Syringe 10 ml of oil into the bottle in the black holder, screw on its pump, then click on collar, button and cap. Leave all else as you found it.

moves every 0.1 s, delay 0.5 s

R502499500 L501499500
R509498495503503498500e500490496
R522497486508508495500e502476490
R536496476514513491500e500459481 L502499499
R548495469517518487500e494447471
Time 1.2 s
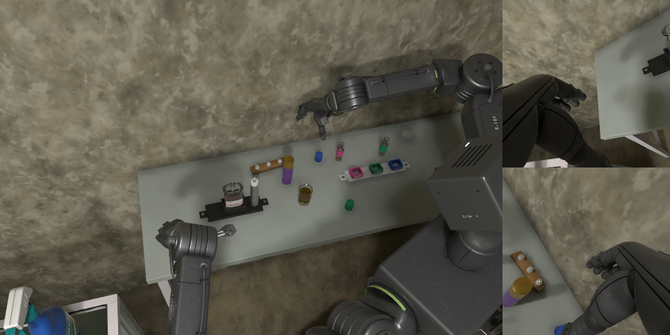C551 R542698447500600500440500580080t513490603i518589604m503590605r489590602l476588586e632648435 L463698353500600500560500420081t513510603i518411604m503410605r489410602l476412586e481670261

R553494466519521484500e484437459
R556494466519523482500e472429443
R556494467518524481500e462429428
R557494468517525480500e455437418
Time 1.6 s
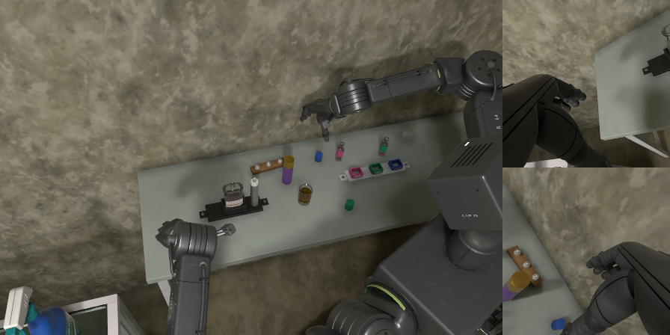C551 R545698445504600505444498583080t513490603i518589604m503590605r489590602l476588586e632645434 L462698354500600500560500420081t513510603i518411604m503410605r489410602l476412586e480670261

R558494469516526479500e452452414
R558494469515527478500e450467415
R554495471512526478500e453481424
R548496474510524480500e458492435
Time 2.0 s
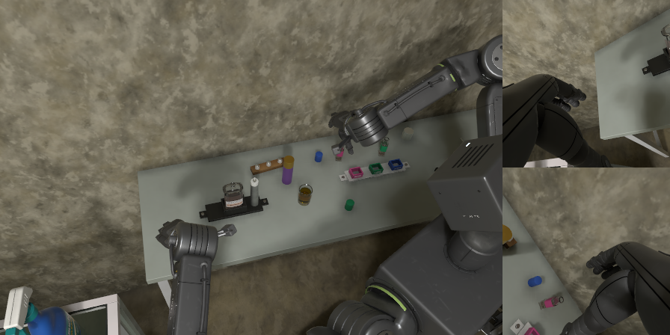C551 R563696434524594523463487592080t513490603i518589604m503590605r489590602l476588586e629625422 L463698353500600500560500420081t513510603i518411604m503410605r489410602l476412586e481670261

R535497481507518485500e469499455
R521498489e482501475
hold
hold
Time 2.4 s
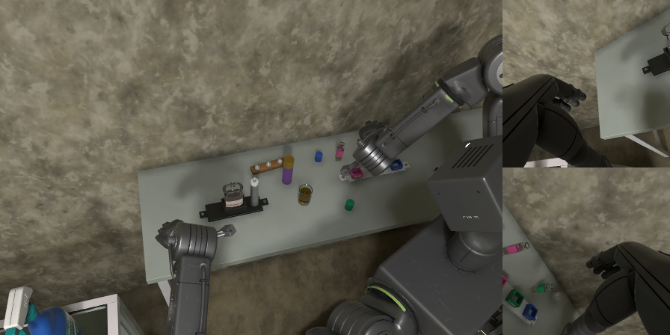C551 R583694424553580528487475596080t513490603i518589604m503590605r489590602l476588586e614606394 L463698353500600500560500420081t513510603i518411604m503410605r489410602l476412586e480670261

hold
hold
hold
hold
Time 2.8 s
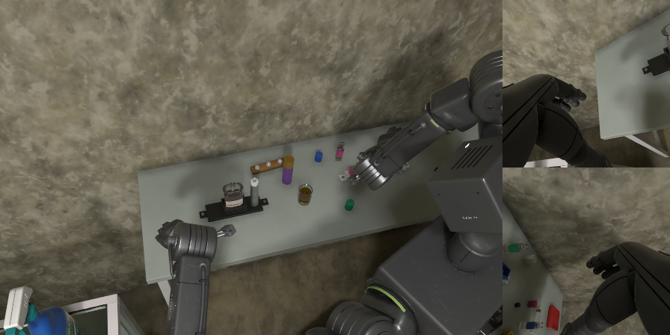C551 R594693417569569522501469595080t513490603i518589604m503590605r489590602l476588586e603605376 L462698353500600500560500420081t513510603i518411604m503410605r489410602l476412586e480670261

R503500499
hold
hold
hold
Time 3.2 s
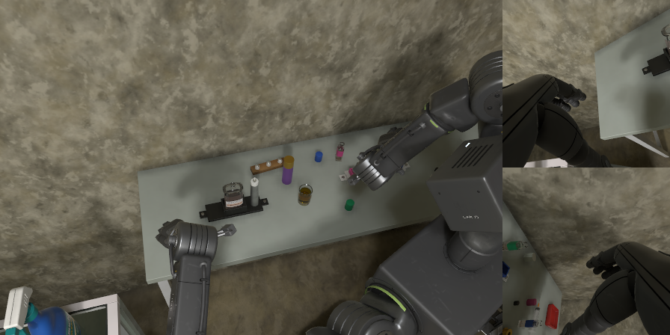C551 R595693417570568522501469595080t513490603i518589604m503590605r489590602l476588586e602604376 L463698353500600500560500420081t513510603i518411604m503410605r489410602l476412586e480670261

hold
hold
Ri501500500r500491501l500498501
Rm501500500r500464495l502480506
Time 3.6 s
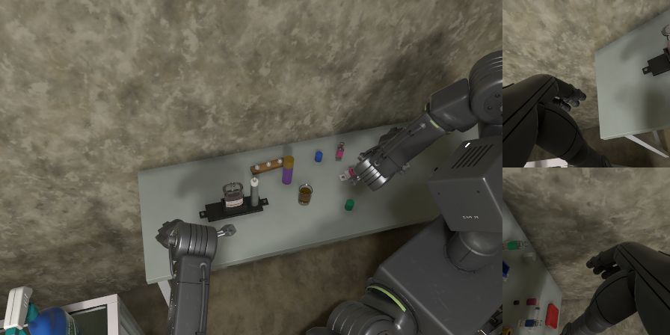C551 R595693417570568522501469595080t513490603i518589604m503590605r489590602l476588586e602604376 L463698353500600500560500420081t513510603i518411604m503410605r489410602l476412586e480670261

Ri502500500m502500500r502446473l505455497
Rr502456456l506448473
Rl504466460
hold
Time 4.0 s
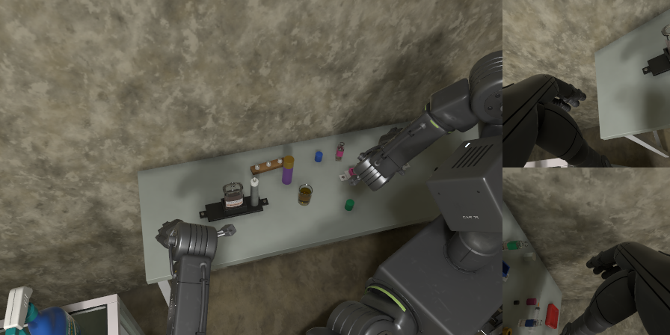C551 R595693417570568522501469595080t513490603i518589604m503590605r489590602l476588586e602604376 L463698353500600500560500420081t513510603i518411604m503410605r489410602l476412586e480670261

Rl500500487
Rr500500498l501500498
Rr500500498l500500498 B500501497
B500504490
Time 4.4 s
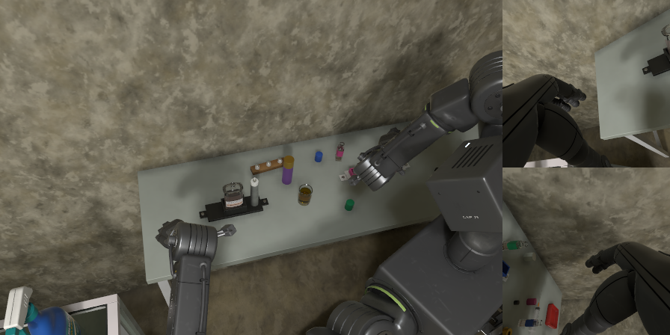C551 R595693417570568522501469595080t513490603i520589604m505590605r491534569l481536574e602604376 L463698353500600500560500420081t513510603i518411604m503410605r489410602l476412586e480670261

Rr500500498l500500499 B500507479
Rl500500499 B499511468
B499515457
Rr500500499 B499518448
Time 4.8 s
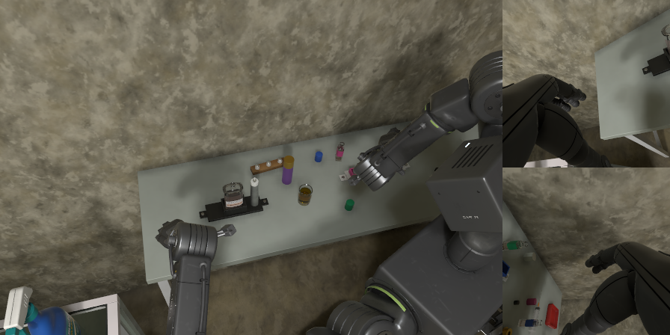C551 R595693417570568522501469595080t513489603i520589604m505590605r491533559l482532552e602604376 L463698353500600500560500420081t513510603i518411604m503410605r489410602l476412586e480670261

B500521439
Rr500501499 B500524432
B500526426
B500527421
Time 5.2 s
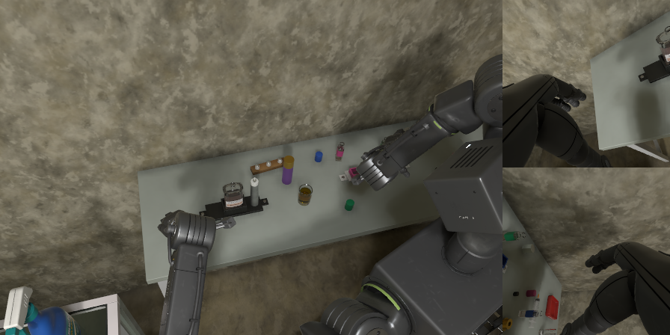C551 R599693415571568517507469595080t513489603i520589604m505590605r491533557l482532550e603604374 L463698360500600500555500416081t513510603i518411604m503410605r489410602l476412586e476670266

B501528418
B501529416
B500530415
B500529416
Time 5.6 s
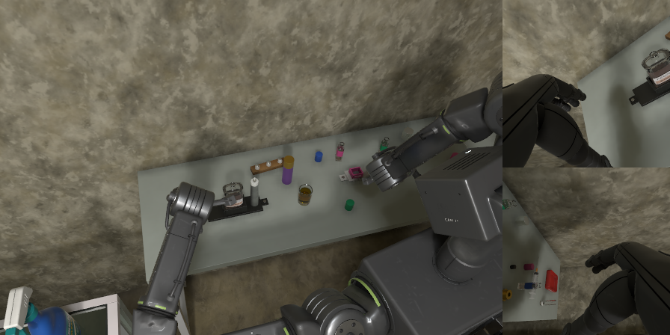C551 R609693408573568504524469592080t513489603i520589604m505590605r491534556l482532550e606604367 L465698379500600500539500408081t513510603i518411604m503410605r489410602l476412586e462670282

B500528419
B500526423
B500525429
B500523435
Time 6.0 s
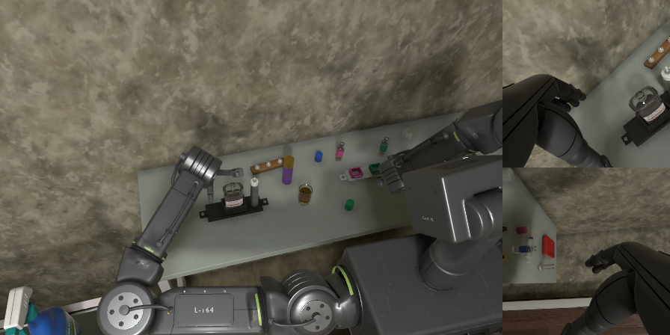C551 R621693397572568487545469584080t513489603i520589604m505590605r491534555l482532550e608604358 L474698402500600500517500401081t513510603i518411604m503410605r489410602l476412586e448670308

B500520443
B499516452
B500513462
B500509472
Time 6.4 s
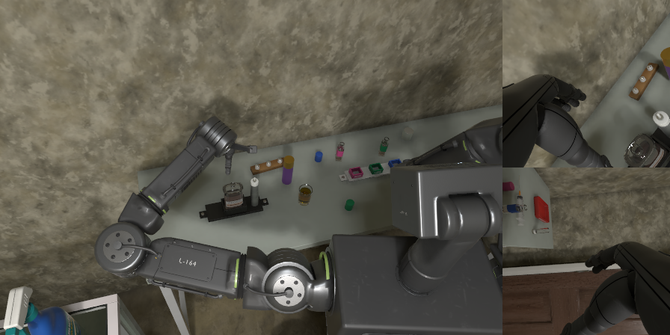C551 R629693383567568471563469571080t513489603i520589604m505590605r491534555l482532550e608604348 L487698422500600500494500400081t513510603i518411604m503410605r489410602l476412586e441670337

B500506483
hold
hold
hold
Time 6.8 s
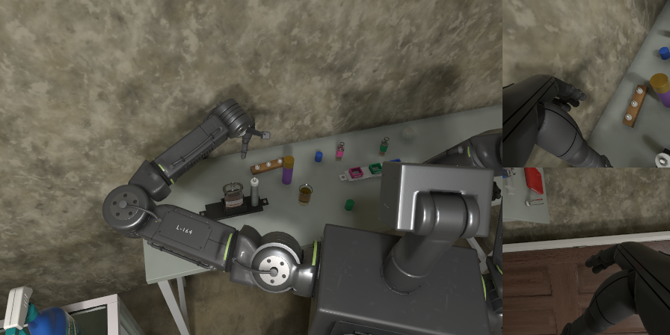C551 R632693374562568461573469561080t513489603i520589604m505590605r491534555l482532550e606604342 L498698433500600500478500402081t513510603i518411604m503410605r489410602l476412586e439670358

hold
hold
R494500515500493506500t500501500i500497501m500499500e517499502
R487501531500486513500t500506501i500491501m500493500e535500503
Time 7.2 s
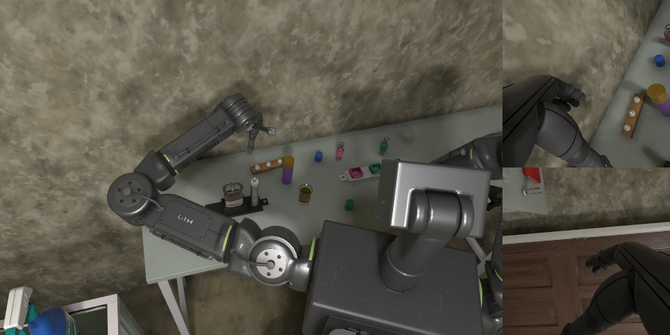C551 R633693371560568458576469558080t513489603i520589604m505590605r491534555l482532550e605604339 L502698436500600500474500403081t513510603i518411604m503410605r489410602l476412586e440670365

R483501548501480520500t500511501i500486501m500488500e550502505
R485502556500478524500t500515501i500488500m500488500e556507508
R489502562500478526500t500513500i500490500m500488500e559512511
R494504564500480526500t500511500i500496500m500489500e563521516
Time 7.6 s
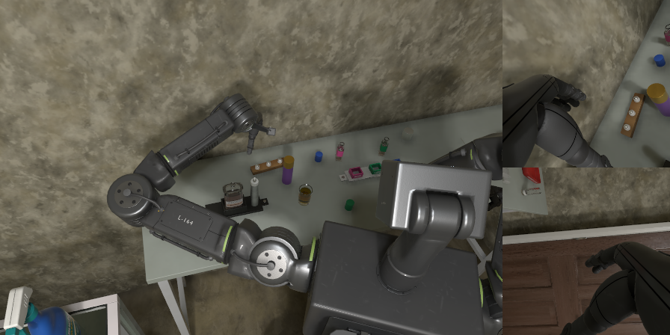C551 R633693371560568459575469558080t513489603i520589604m505590605r491534555l482532550e605604340 L502698436500600500474500403081t513510603i518411604m503410605r489410602l476412586e440670365

R503505565501484526500t500506500i500496500m500495500e564529519
R513506564501489525500t500504500i500496500m500495500e558533519
R526508561503495523500t500512499i500494500m500496499r500500499e555538518
R536511556504500520500t500501500i500499500m500498500r500499500e556547518
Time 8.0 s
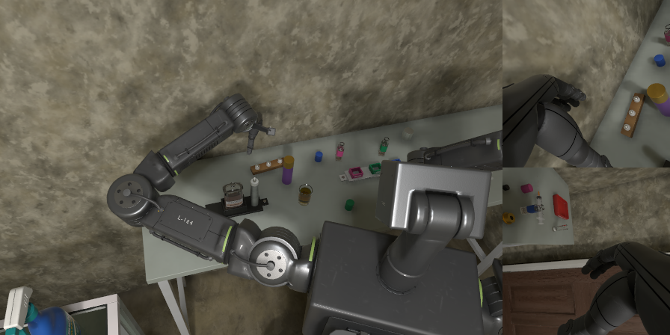C551 R627694388551581471566485574061t513502605i520575605m505578605r491534555l482532550e619605341 L502698436500600500474500403081t513510603i518411604m503410605r489410602l476412586e440670365

R545514549506506517500t500509499i500495499m500495499r500500499e552549515
R552517543507511514500t500495501i500501500m500501501r500500501e545549512
R557519536508515511500t500496500m500501500e535545509
R559522530508517508500e530544508
